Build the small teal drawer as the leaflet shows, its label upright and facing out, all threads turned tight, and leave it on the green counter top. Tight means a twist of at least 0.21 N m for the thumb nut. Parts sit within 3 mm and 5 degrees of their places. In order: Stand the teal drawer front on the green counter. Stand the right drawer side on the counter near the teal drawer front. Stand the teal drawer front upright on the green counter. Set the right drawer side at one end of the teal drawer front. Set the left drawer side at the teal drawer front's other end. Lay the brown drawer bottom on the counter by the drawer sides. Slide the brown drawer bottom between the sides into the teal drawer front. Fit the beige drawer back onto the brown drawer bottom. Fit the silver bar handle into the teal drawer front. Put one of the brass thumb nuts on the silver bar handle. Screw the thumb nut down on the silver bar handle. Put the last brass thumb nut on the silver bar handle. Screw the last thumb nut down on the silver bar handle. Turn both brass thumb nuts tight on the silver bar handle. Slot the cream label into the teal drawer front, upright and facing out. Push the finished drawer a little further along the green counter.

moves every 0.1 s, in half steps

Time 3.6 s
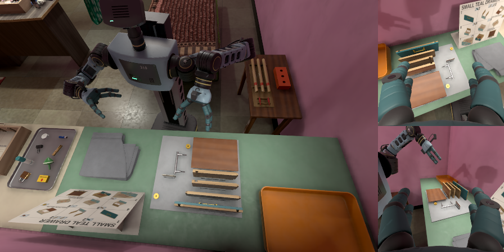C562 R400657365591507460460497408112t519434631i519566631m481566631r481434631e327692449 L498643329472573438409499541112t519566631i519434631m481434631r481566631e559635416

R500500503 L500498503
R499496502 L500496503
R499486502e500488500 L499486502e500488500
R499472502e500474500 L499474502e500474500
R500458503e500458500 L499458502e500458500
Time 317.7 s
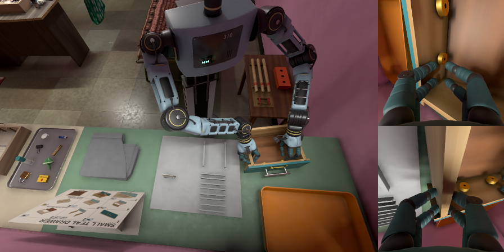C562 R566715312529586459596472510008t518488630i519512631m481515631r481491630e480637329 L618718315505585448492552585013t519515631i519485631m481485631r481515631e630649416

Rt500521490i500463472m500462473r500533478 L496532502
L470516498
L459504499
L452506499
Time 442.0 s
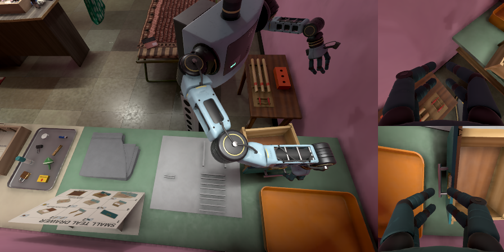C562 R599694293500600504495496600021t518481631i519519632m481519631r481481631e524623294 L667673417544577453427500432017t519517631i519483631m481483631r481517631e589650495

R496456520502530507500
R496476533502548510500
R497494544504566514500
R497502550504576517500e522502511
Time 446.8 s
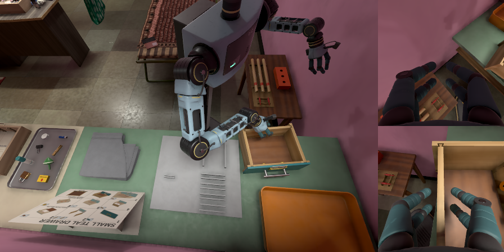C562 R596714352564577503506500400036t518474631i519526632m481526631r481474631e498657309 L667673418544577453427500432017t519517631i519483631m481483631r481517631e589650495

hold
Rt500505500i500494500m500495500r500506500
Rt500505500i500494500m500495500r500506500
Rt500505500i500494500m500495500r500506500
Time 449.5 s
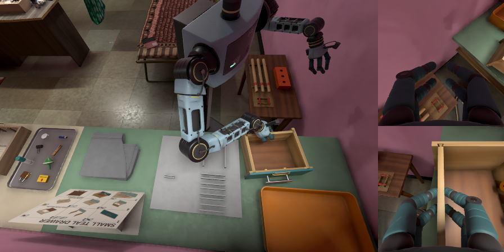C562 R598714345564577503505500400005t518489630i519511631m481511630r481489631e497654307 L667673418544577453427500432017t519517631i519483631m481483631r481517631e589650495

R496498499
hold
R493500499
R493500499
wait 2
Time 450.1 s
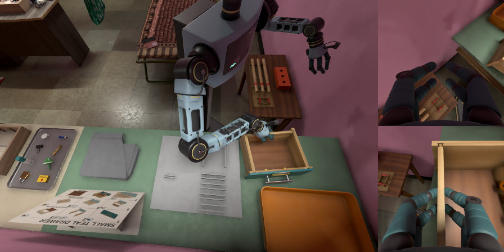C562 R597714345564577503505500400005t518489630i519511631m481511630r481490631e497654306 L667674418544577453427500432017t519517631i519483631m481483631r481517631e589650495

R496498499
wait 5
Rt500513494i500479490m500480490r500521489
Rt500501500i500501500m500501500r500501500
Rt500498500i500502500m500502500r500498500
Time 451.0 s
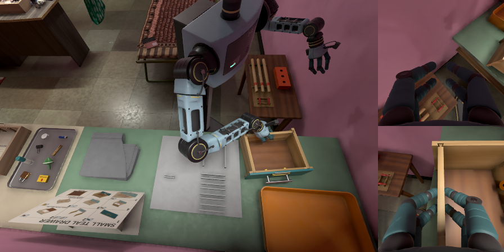C562 R597714345564577503505500400008t518488631i519513631m481513631r481488631e497654306 L667673418544577453427500432017t519517631i519483631m481483631r481517631e589650495

Rt500496500i500504500m500504500r500496500
Rt500490500i500510500m500510500r500489500
Rt500476500i500523499m500522500r500476499
Rt500478500i500522499m500522500r500477499
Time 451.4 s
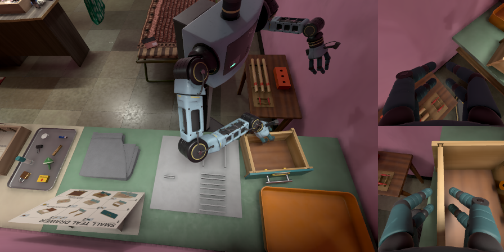C562 R597714345564577503505500400040t518471631i519527631m481527631r481473632e497654306 L667673417544577453427500432017t519517631i519483631m481483631r481517631e589650495

hold
Ri500507500r500493500
hold
hold
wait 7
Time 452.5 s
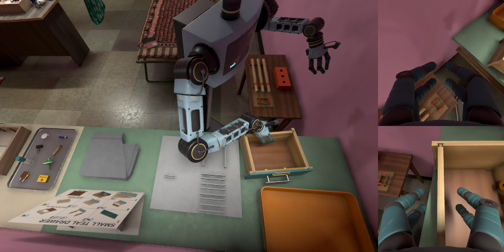C562 R597714345564577503506500400060t518462631i519538631m481538631r481462631e497654306 L667673418544577453427500432017t519517631i519483631m481483631r481517631e589650495

R497486500
R497462500
R497434500e503480481
R499414502e505474475
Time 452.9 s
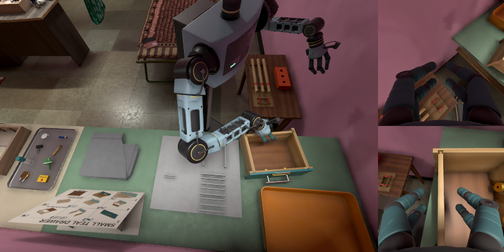C562 R597708345564577503505500400060t518462631i519538631m481538631r481462631e496653305 L667673417544576453427500432017t519517631i519483631m481483631r481517631e589650495

R489404485500504500500e494464469
R470404461500510500500e471454466
R450408432500516500500e444438461
R431416408500520500500
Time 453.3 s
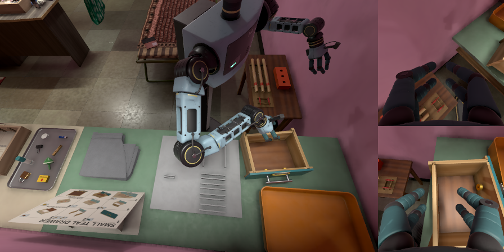C562 R592692338564577500500500400060t518462631i519538631m481538631r481462631e493646299 L667674418544576453427500432017t519517631i519483631m481483631r481517631e589650495

R419422391500524503500
R415426384500524503500
R414428381499526502500
R414428381499526502500
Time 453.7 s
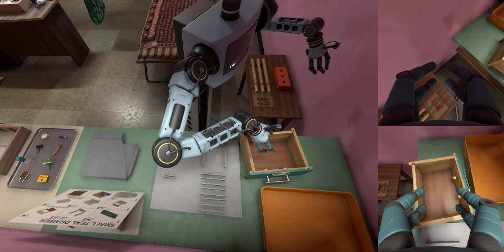C562 R578680319563577491486500401060t518462631i519538631m481538631r481462631e476630295 L667673417544576453427500432017t519517631i519483631m481483631r481517631e589650495

R414428381499526502500
R414428381502526501500
R414428381502526501500
R416428382500526500500
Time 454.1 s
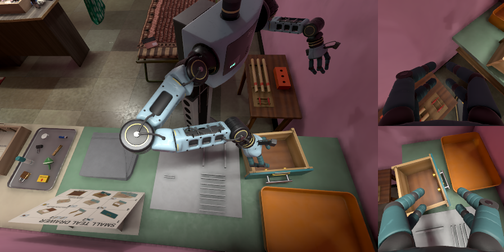C562 R566670301560578484474501404060t518462631i519538631m481538631r481462631e459611299 L667673417544576453427500432017t519517631i519483631m481483631r481517631e589650495

R416426382499526502500
R416426382499526502500e443422562
R416428382500526503500
R416428385499526502500
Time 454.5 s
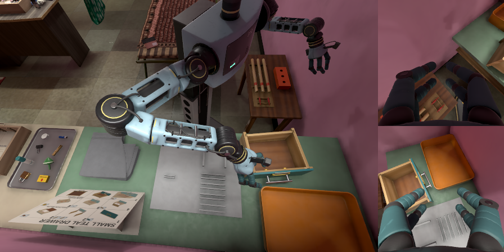C562 R551657279556579474458500409060t518462631i519538631m481538631r481462631e449596309 L667673417544576453427500432017t519517631i519483631m481483631r481517631e589650495

R422434393499524502500
R432442409500522500500
R452458436500516500500
R473476464
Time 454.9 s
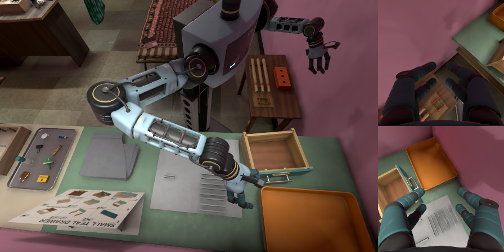C562 R541648264553579468448500414060t518462631i519538631m481538631r481462631e444591315 L667673417544576453427500432017t519517631i519483631m481483631r481517631e589650495

R489490485
hold
hold
hold
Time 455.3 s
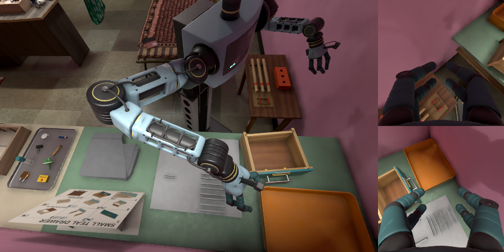C562 R540647263552579468447500415060t518462631i519538631m481538631r481462631e444590316 L667673417544577453427500432017t519517631i519483631m481483631r481517631e589650495

hold
hold
hold
hold
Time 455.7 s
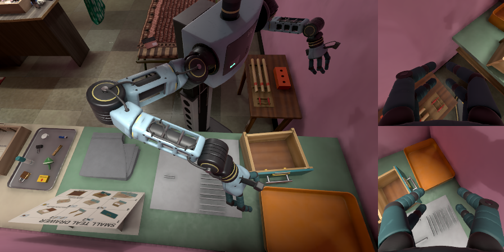C562 R540647263552579468447500415060t518462631i519538631m481538631r481462631e444590316 L667673417544577453427500432017t519517631i519483631m481483631r481517631e589650495

R500500503
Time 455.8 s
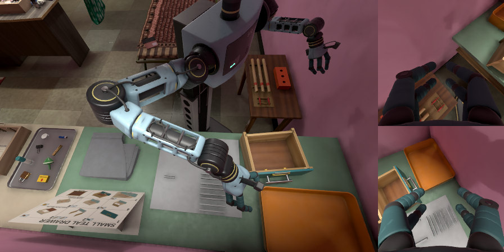C562 R540647263552579468447500415060t518462631i519538631m481538631r481462631e444590316 L667673417544577453427500432017t519517631i519483631m481483631r481517631e589650495

hold
hold
hold
hold
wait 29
done
